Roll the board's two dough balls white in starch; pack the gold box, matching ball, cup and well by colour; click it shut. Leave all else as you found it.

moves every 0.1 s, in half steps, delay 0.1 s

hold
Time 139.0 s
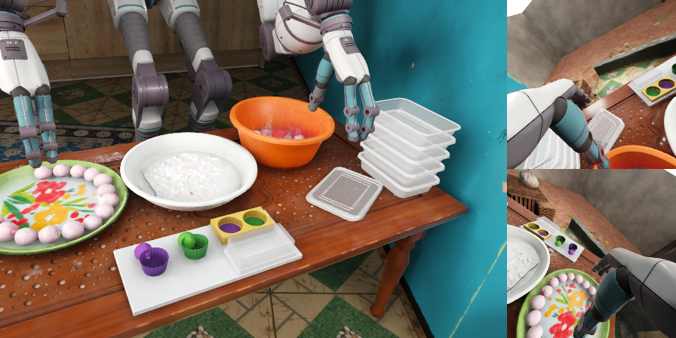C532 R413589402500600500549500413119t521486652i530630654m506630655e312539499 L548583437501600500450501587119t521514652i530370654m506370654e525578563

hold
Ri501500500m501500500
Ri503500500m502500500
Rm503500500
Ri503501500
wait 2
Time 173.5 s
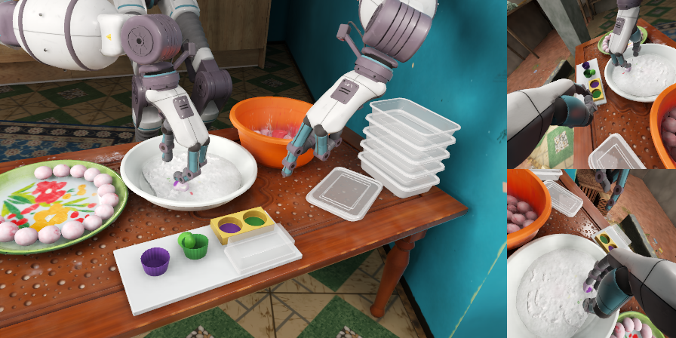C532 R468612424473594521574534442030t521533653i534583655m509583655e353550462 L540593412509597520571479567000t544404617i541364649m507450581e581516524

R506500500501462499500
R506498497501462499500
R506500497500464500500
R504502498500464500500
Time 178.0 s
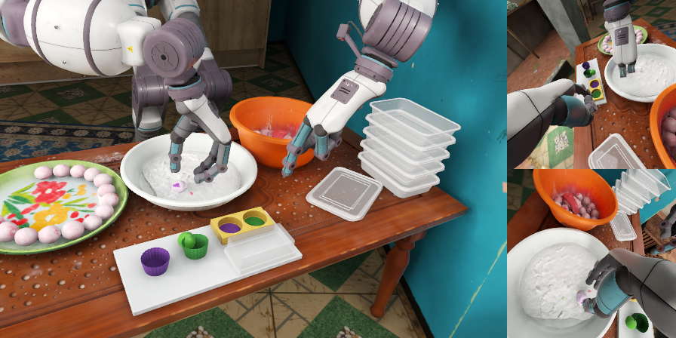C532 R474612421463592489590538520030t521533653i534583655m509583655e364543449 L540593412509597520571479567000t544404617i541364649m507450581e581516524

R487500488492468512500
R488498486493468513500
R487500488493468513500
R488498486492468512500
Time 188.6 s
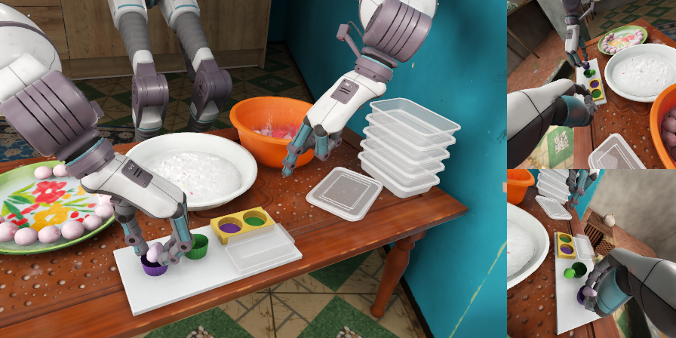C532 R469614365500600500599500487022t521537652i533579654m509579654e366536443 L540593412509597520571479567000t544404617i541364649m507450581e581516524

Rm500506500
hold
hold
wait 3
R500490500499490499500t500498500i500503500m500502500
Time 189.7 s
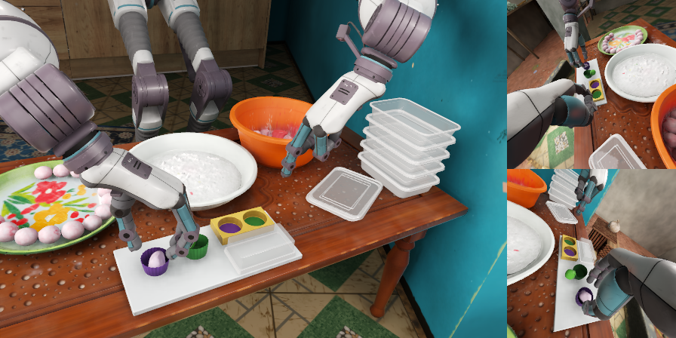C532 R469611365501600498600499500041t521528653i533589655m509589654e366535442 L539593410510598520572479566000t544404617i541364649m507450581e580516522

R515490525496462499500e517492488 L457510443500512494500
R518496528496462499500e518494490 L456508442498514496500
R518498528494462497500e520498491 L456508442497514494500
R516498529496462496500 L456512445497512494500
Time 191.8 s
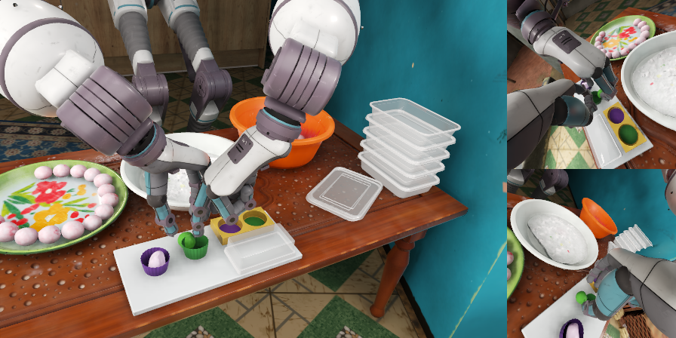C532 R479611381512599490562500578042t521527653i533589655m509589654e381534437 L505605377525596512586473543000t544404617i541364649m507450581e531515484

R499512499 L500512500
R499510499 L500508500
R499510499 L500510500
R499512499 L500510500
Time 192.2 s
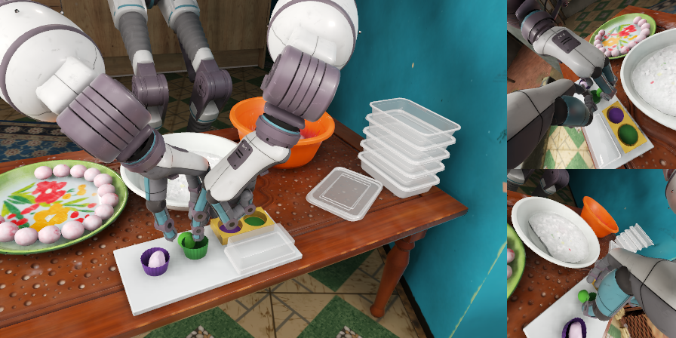C532 R479613380512599490562500578043t521526653i533589655m509590654e382534437 L505608377525596512586473543000t544404617i541364649m507450581e530516484

R500512500 L500512500
R500512500 L500512500
R500512500 L500512500
R500512500 L500510500
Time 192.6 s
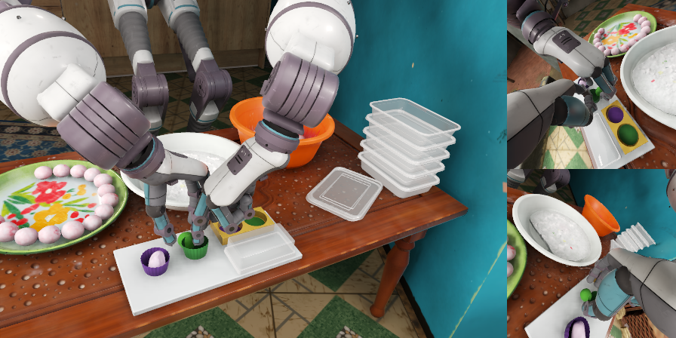C532 R478616380512599490562500578043t521526653i533589655m509590654e383535438 L505610377525596512586473543000t544404617i541364649m507450581e528517483

R503510500 L500510500
R501510501 L500512500
R500512500 L500512500
R499512499 L499512499
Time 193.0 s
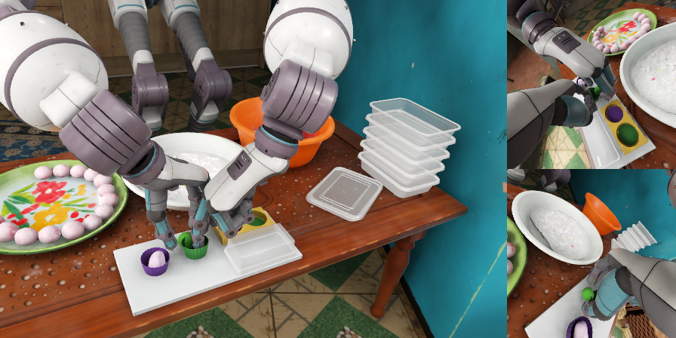C532 R479618380512599490562500578043t521526653i533589655m509590654e384536438 L505612377525596512586473543000t544404617i541364649m507450581e526517483

R500510500 L500510500
R500506500 L500510500
L500510500
R500500500 L499510499
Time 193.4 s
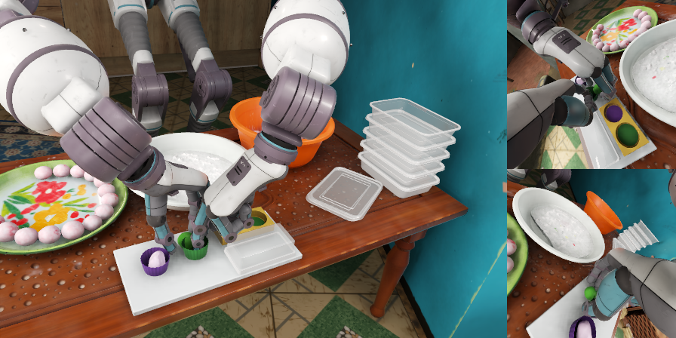C532 R479620380512599490562500578043t521526653i533589655m509590654e385537438 L505615377525596512586473543000t544404617i541364649m507450581e523518482

L500512500
L501500501i499501500
hold
hold
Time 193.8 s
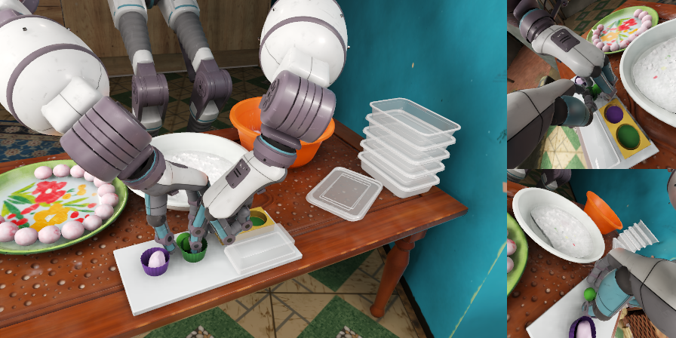C532 R479620380512599490562500578043t521526653i533589655m509590654e385537438 L504616377524596512586473543000t544404617i541363649m507450581e522518482

hold
hold
Li500500501
Rt501504500i500496500m500497500 L500500500
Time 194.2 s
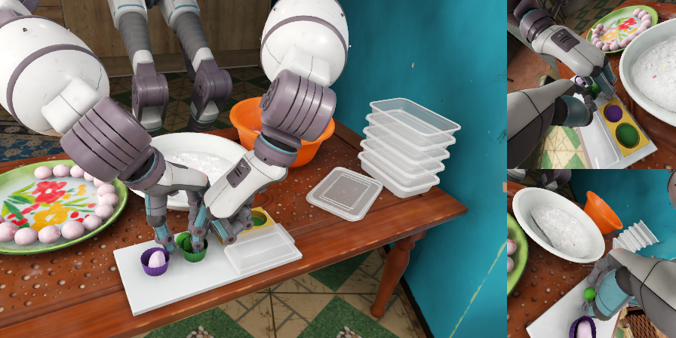C532 R479620380512599490562500578043t521526653i533589655m509590654e385537438 L505615377524596512586473543000t544404617i540364649m507450581e523518482

R499500499t501507500i500492500m500493500
Rt500510500i500494500m500490500
R499500499t500505500i500493500m500495500 Li501499499
Rt500504500i500495500m500495500
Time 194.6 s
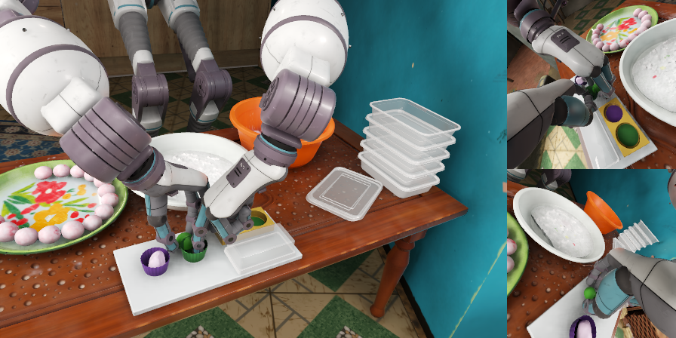C532 R478620380512599490562500578030t522533653i533583655m509583655e385537438 L505615377525596512586473543000t544404617i540364650m507450581e523518482

Rt500499500i500498500m500499500
Rt500502499i500499499m500498499 Li500501500
Rt500503499i500498499m500498499
Rm500498500
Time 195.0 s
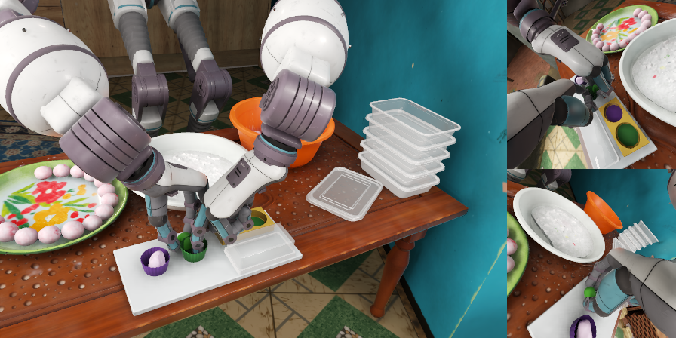C532 R478620380512599490562500578024t521535653i533579655m509580654e385537438 L505615377525596512586473543000t544404617i541363649m507450581e523518482

Ri500499500
Rt500501500
R499498501
R499494501 Li499500500
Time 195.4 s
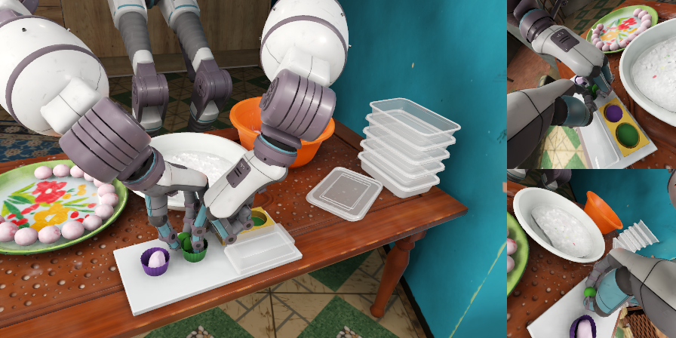C532 R478620380512599490562500578020t521537653i533578654m509578654e385537438 L505615377525596512586473543000t544404617i541364649m507450581e523518482

R499492501
R499490501
R497490500i500499500
R499490501
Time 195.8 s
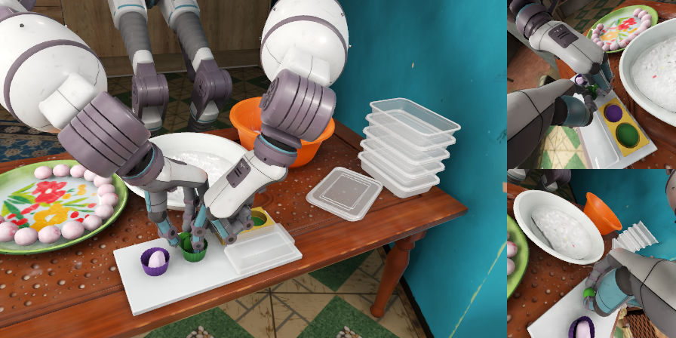C532 R478618380512599490562500578019t522538653i533578654m509578654e384536438 L505615377525596512586473543000t544404617i540364649m507450581e523518482

R499490501t500501500
R499490501t500499500i500501500 Li501500501
R499494501t500501500i500499500m500499500
hold
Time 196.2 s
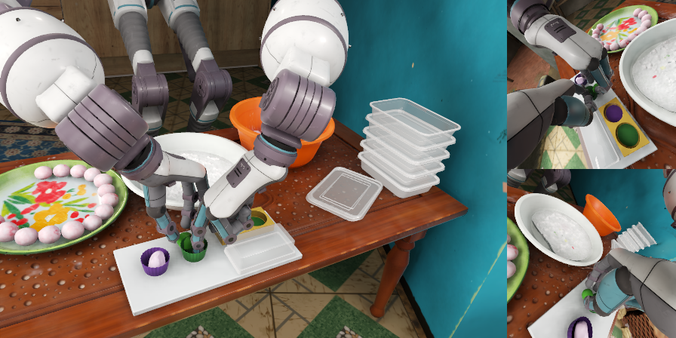C532 R478616381512599490562500578019t522538653i533577654m509578654e382536438 L505615377525596512586473543000t544404617i540363650m507450581e523518482

Ri500499500 Li500499500
Rt500499500i500502500m500502500 Li500498499
Rt500495500i500506500m500505500
Rt500492500i500509500m500509500
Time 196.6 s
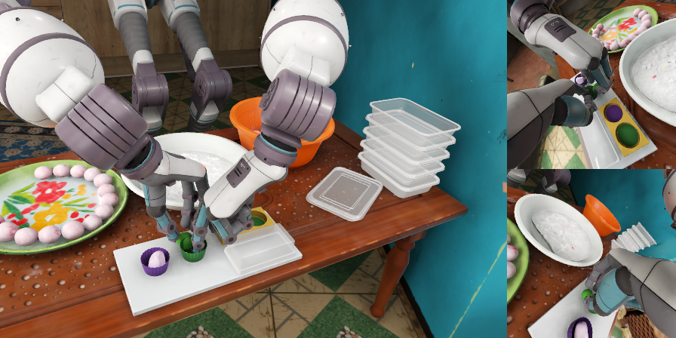C532 R478616381512599490562500578019t522538653i533577654m509578654e382536438 L505615377525596512586473543000t544404617i540362650m507450581e523518482

Rt500491500i500509500m500508500
Li500501500
hold
Li500502500
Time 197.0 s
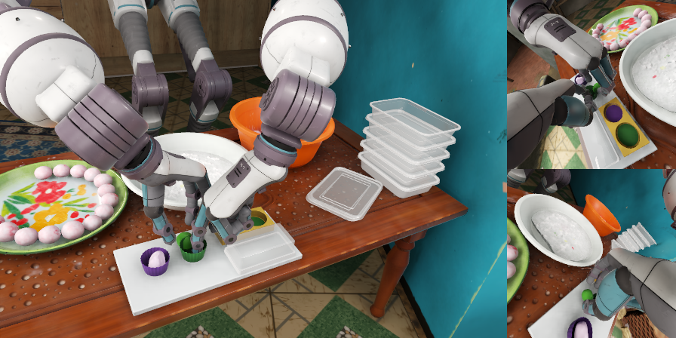C532 R478616381512599490562500578037t521529653i533587654m509587654e382536438 L505615377525596512586473543000t544404617i540362649m507450581e523518482

R503500497503500500500 Li500502500
R505502494507500501500 Li500502500
R507506493507500504500
R504510496 Li500499500
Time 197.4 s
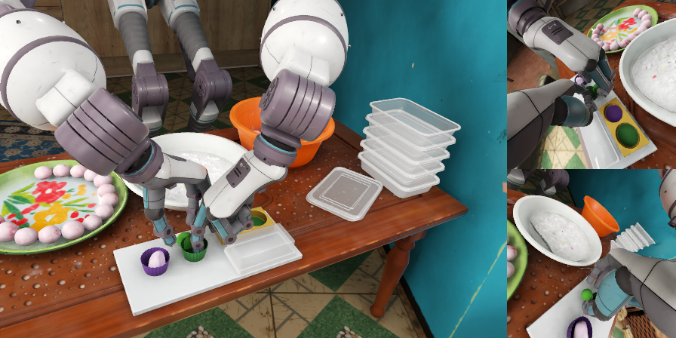C532 R478617380512599494562498578038t521529653i533587654m509587654e384536438 L505615377525596512586473543000t544404617i540365649m507450581e523518482

R501512499
R499516501 Li499501501
R499514501 Li499500501
R500512500
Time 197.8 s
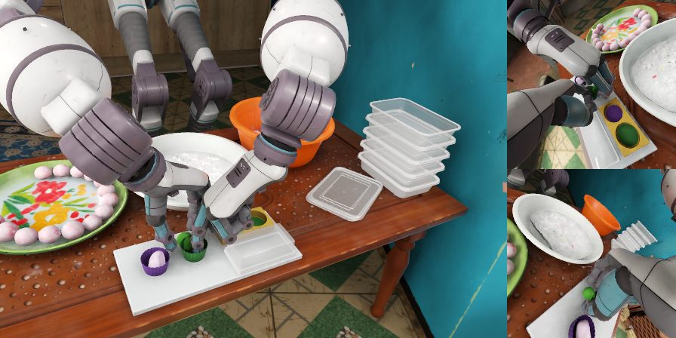C532 R478619380511599494562498578038t521529653i533587654m509587654e388536437 L505615377525596512586473543000t544404617i540364650m507450581e523518482

R500508500
Li501499499
Li501498499
Li501499499
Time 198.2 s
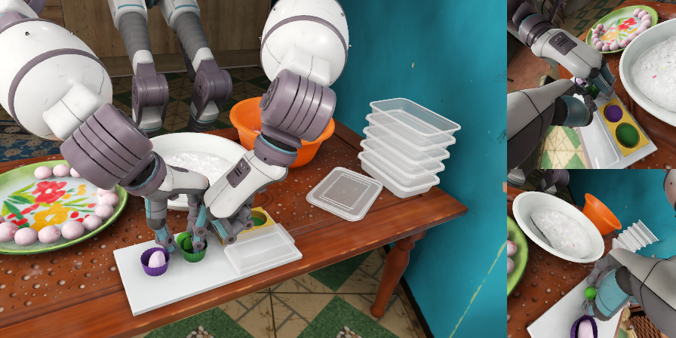C532 R478621380511599494562498578038t521529653i533587654m509587654e388536438 L505615377525596512586473543000t544404617i540363650m507450581e523518482

Li500501500
hold
Li500502500
hold
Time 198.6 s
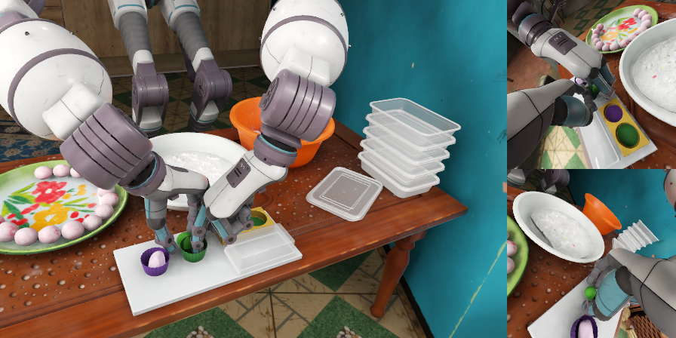C532 R478621380511599494562498578038t521529653i533587654m509587654e388536438 L505615377525596512586473543000t544404617i540363649m507450581e523518482

Li500501500
Li500501501
Rt500502500i500498500m500497500
R501500499t500505500i500495500m500494500
Rt500509500i500491500m500491500 Li499500500
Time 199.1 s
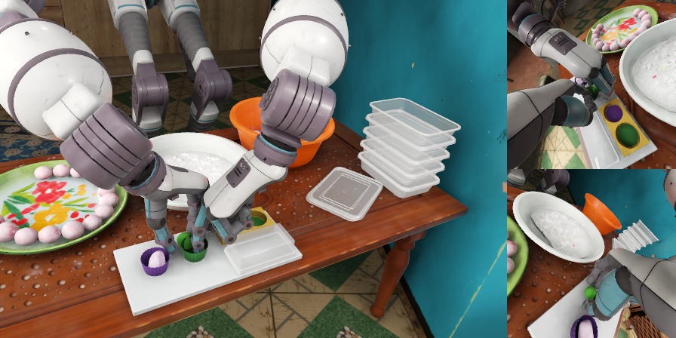C532 R478621380511599494562498578036t522529653i533586654m509585654e388536438 L505615377525596512586473543000t544404617i540365650m507450581e523518482

Rt500509500i500494500m500495500
Rt500502500i500496500m500495500
Rt500502500i500497500 Li500499500
Rt500498500i500501500m500499500
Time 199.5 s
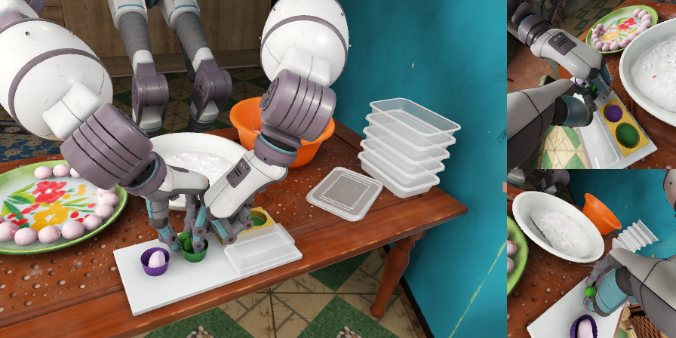C532 R479621380511599494562498578022t522537653i533579654m509578655e388536438 L505615377525596512586473543000t544404617i540365650m507450581e523518482

Rt500502500i500499500m500499500
Rt500503499m500499499
hold
Ri500498500 Li501500500
Rt500502500m500499500
hold
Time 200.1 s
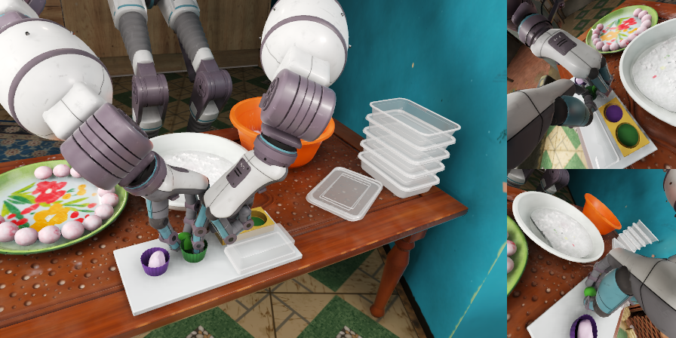C532 R479621380511599494562498578019t522538652i533577655m509577654e388536438 L505615377525596512586473543000t544404617i540364650m507450581e523518482

R500502500
Rm500498500
Rt500502500
Li500501500
Ri500498499m500498499
Rt500503499 Li500501499
hold
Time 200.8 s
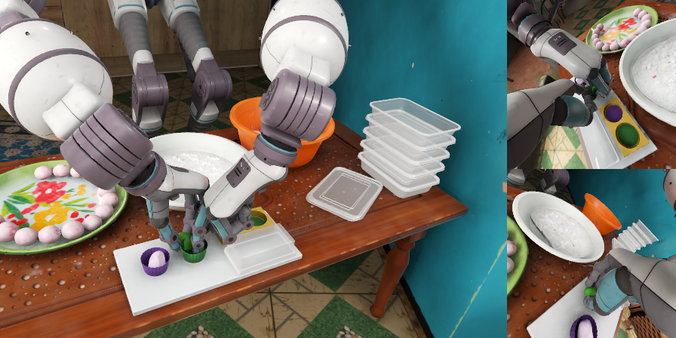C532 R479621380511599494562498578017t522539653i533577654m509576655e388536438 L505615377525596512586473543000t544404617i540364650m507450581e523518482

Ri500499500
Rt500502500 Li500499500
Li500499501
hold
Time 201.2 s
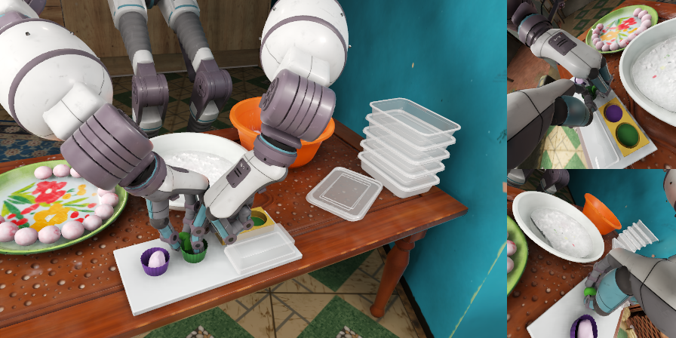C532 R479621380511599494562498578016t522540652i534576654m509576654e389536438 L505615377525596512586473543000t544404617i540364649m507450581e523518482

hold
Rm500498500
R500500500
R500498500 Li499501500
R499496501 L500500500
R499494501t500501500
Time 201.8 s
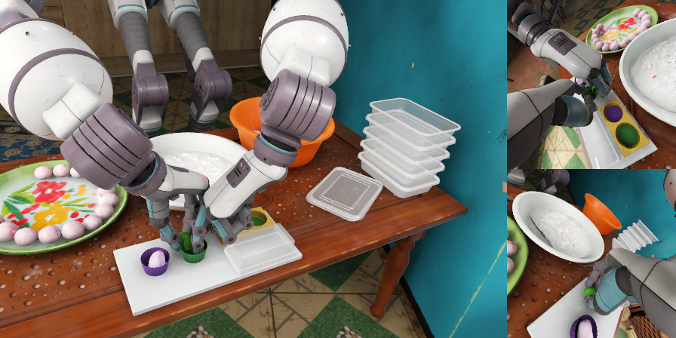C532 R479621380511599494562498578015t522540653i534576654m509575654e388536438 L505615377525596512586473543000t544404617i540364650m507450581e523518482

R500494500
R500492500
R499490501t500501500
R499488501
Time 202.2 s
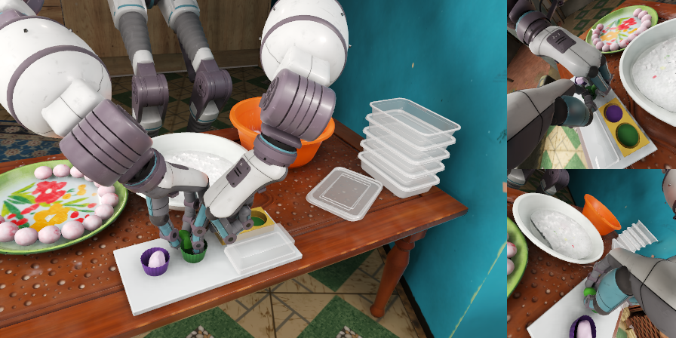C532 R478619380511599494562498578015t522540653i534576654m509575654e387536438 L505615377525596512586473543000t544404617i540364650m507450581e523518482

R500488503
R500486503
R499486501
R497484500
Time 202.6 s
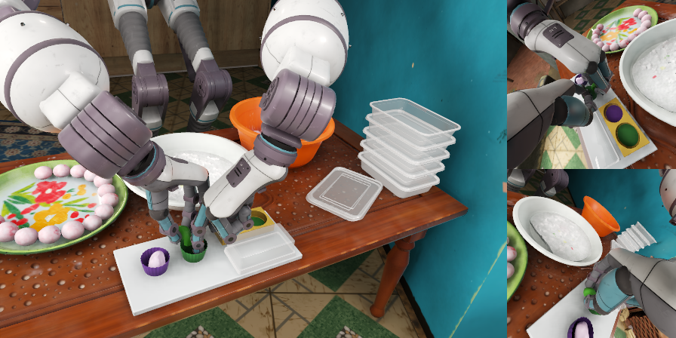C532 R478617381511599494562498578015t522540653i534576654m509574654e386536437 L505615377525596512586473543000t544404617i540364650m507450581e523518482

R496484502t500499500i500501500m500503500
R497484503 Li501500500
R500488503
hold
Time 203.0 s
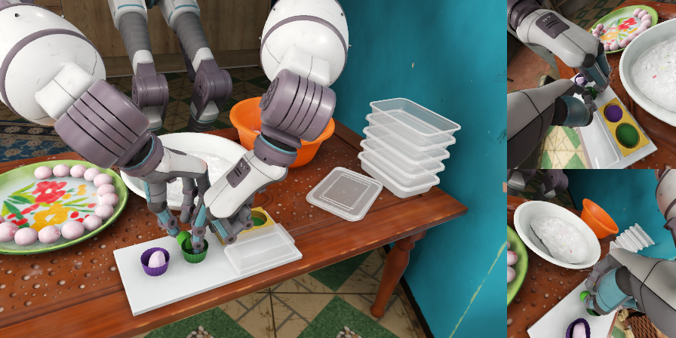C532 R478613381511599494562498578016t522539653i534576654m509576654e383535437 L505615377525596512586473543000t544404617i540364650m507450581e523518482

R500500500
hold
R500500500
R501500499499494499500t500496500i500504500m500504500 Li499500500
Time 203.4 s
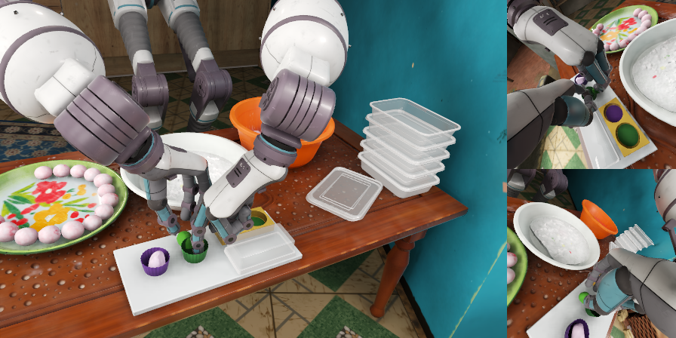C532 R478613381511599494562498578017t522539653i534576654m509577654e383535437 L505615377525596512586473543000t544404617i541364650m507450581e523518482

R503502497496482499500t500493500i500508500m500507500
R503504494496480499500t500492500i500509500m500508500
R503508494
R500512494
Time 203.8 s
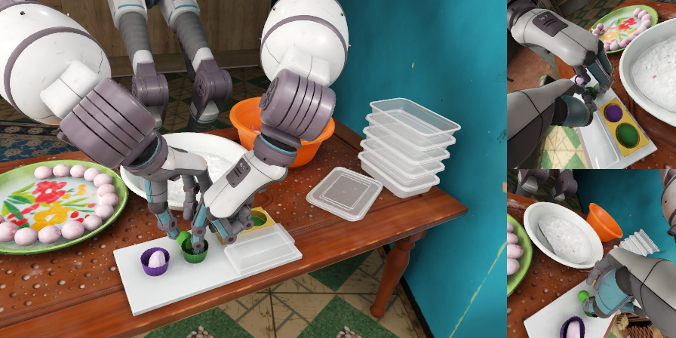C532 R478613380512599493554499584032t521532653i534584654m509584654e386534436 L505615377525596512586473543000t544404617i540364650m507450581e523518482

R501516496 Li501500500
R503518497
R504522498
R501522499
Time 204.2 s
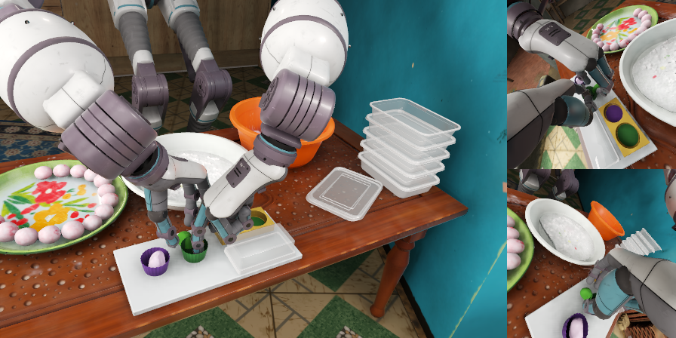C532 R479617379512599493554499584035t521531653i534586654m509585654e389535436 L505615377525596512586473543000t544404617i540364650m507450581e523518482

R500520497
R501514499 Li499500500
R501508499
R500504500
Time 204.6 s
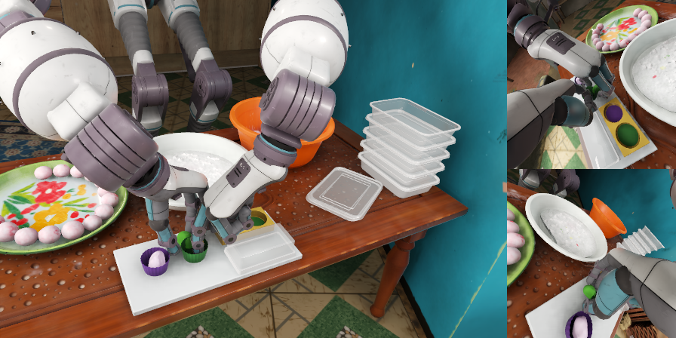C532 R479621379512599493554499584035t521531653i534586654m509585654e391536437 L505615377525596512586473543000t544404617i540364650m507450581e523518482

hold
hold
Ri500500501
hold
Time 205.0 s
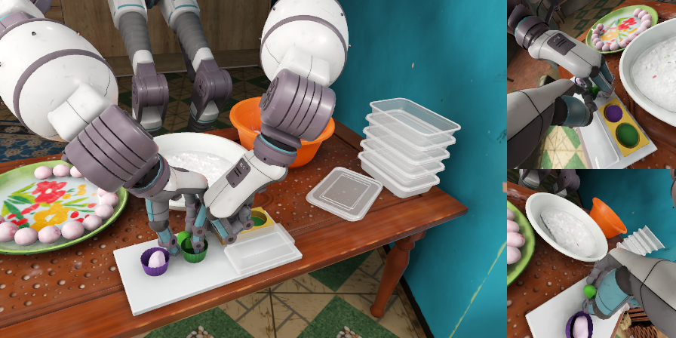C532 R479621379512599493554499584035t521531653i534586654m509585654e392536437 L505615377525596512586473543000t544404617i540364650m507450581e523518482

hold
R501502501500494500500t500504500i500498500m500497500
R501500501500488500500t500505500i500494500m500493500
Rm500495500
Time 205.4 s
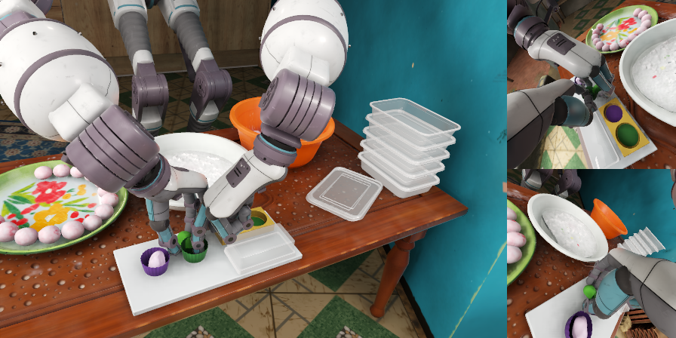C532 R479621379513599494551499586031t522532653i533584655m509584654e392536437 L504615377525596512586472543000t544404617i540364650m507450581e523518482

Rt500504500i500494500m500495500
Rt500504500i500495500m500496500 Li501500500
Rt500504500
R500502500500498500500t500501500m500499500
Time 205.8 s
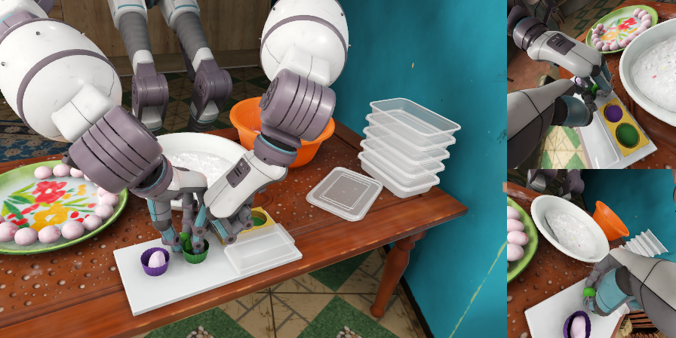C532 R479620379513599494549499587019t522537653i534577655m509577654e393535436 L505615377525596512586473543000t544404617i540364650m507450581e523518482

Rt500503499i500497499m500498499
Rt500503499i500496499
Ri500497499
R500500500m500499500
hold
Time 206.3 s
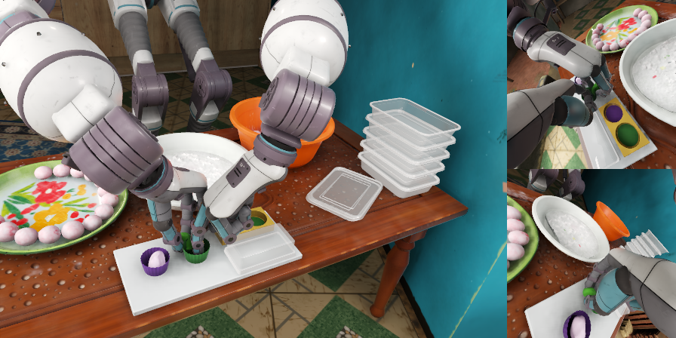C532 R479621379513599494549499587015t522539653i534574654m509575654e394535436 L505615377525596512586473543000t544404617i541364650m507450581e523518482

hold
R499498501499500499500
R499496501497500497500
R499496501496500496500
R499494501496500496500 Li499500500
R499492501496500496500
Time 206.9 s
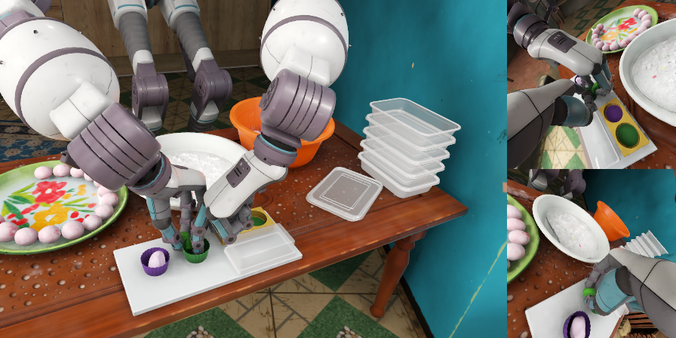C532 R479620380514599492549500587015t522540653i534574654m509575654e391536437 L505615377525596512586473543000t544404617i541364650m507450581e523518482

R499492501494500495500
R499494501496500496500
R499496501497500497500
hold
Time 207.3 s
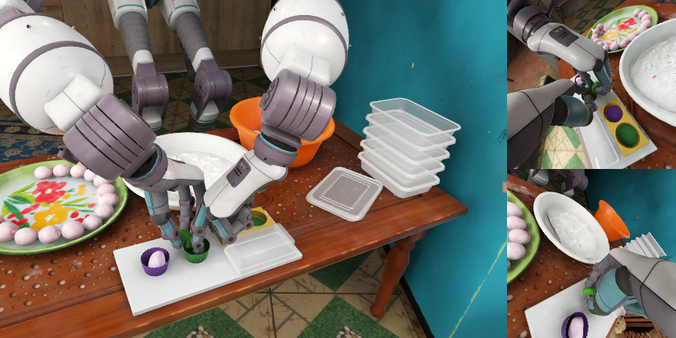C532 R478619380517598488549502587014t522540653i534574654m509575654e387536438 L505615377525596512586473543000t544404617i540364650m507450581e523518482

R500498500499500499500
hold
R500500500
Li501499500
